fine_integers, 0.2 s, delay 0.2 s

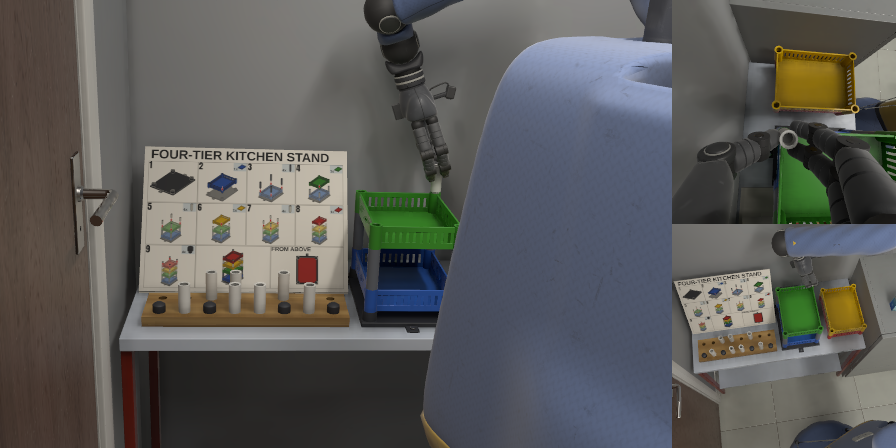R 791 -294 249, -19 -29 -94, -91 42 6, 9, tips 0 -15 176, 15 17 177, -15 15 177. Camera -477 667 641, 82 -47 -31, -48 -87 5
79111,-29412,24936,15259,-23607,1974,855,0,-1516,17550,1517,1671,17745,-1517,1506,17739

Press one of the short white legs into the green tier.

79083,-29469,23908,15272,-23609,1986,0,0,1091,16241,1517,-729,16643,-1517,-739,16737
